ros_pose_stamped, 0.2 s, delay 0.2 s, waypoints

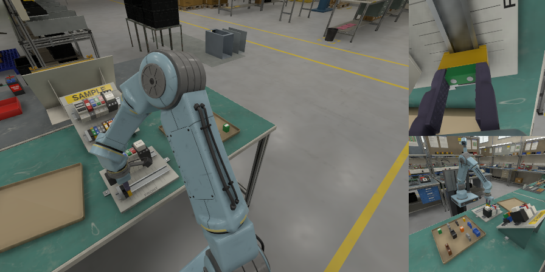R 493 85 60, 2 0 -100, -100 0 -2, 29. Base. Camera 3 131 654, 58 -48 -66, -63 -77 0
pose: {position: {x: 0.4933, y: 0.0845, z: 0.0601}, orientation: {x: -0.708, y: 0.706, z: -0.006, w: 0.005}}
gripper: {position: 0.0287}
base: {forward: 0.0000, left: 0.0000, turn_left: 0.000}

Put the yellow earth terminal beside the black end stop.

pose: {position: {x: 0.4927, y: 0.0840, z: 0.0592}, orientation: {x: -0.705, y: 0.709, z: 0.000, w: 0.001}}
gripper: {position: 0.0388}
base: {forward: 0.0000, left: 0.0005, turn_left: 0.000}
